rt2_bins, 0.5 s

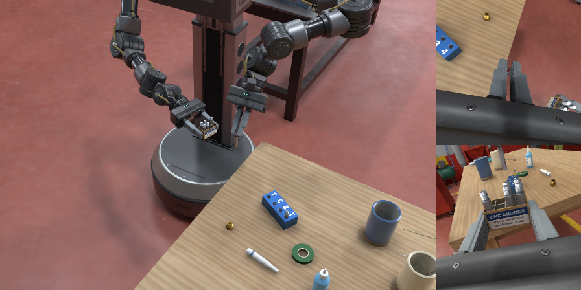R 519 297 102, 34 93 -9, 94 -35 0, 53. L 563 421 183, 68 2 -73, 4 -100 1, 6. Camera 1478 837 1057, -65 -34 -68, -48 88 1

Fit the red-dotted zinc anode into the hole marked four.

0 128 128 128 128 128 128 144 162 209 92 129 129 195 246
